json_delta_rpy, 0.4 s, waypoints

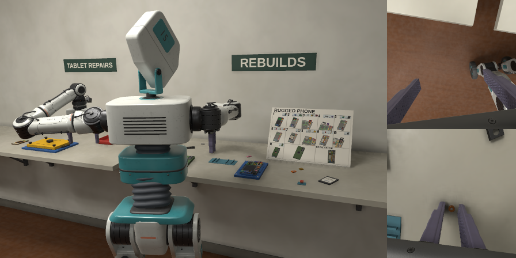R 620 -215 15, 0 0 -100, 96 -29 0, 26. L 269 410 179, 0 0 -100, 0 -100 0, 128. Base. Camera -1264 -326 616, 96 11 -24, 11 -99 -4

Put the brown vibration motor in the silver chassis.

{"right": {"position": {"x": 0.2, "y": -0.2, "z": -0.6}, "grip": 0.07}}
